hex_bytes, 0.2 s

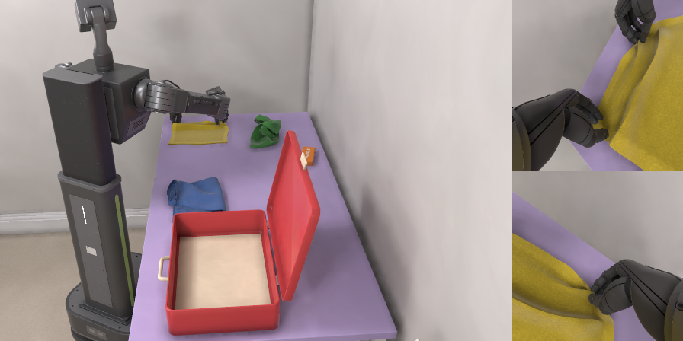R -179 1083 2293, -1 100 -3, 15 3 99, 2, tips 14 35 102, 17 50 105, 3 50 105, -10 44 102, -23 46 92. L -377 1082 2281, -4 99 -10, -42 -11 -90, 15, tips 12 -27 104, 17 -54 104, 4 -55 104, -11 -52 102, -23 -54 92. Base. Camera 1097, 0 51 86, 100 0 0

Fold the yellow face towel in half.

800800800800800800FFF8008008008008008008008008008008008008008008007FB7F1801800800800A0B7FF82D8008067A77F78067B27FC8007C78007FF7D6801800800800
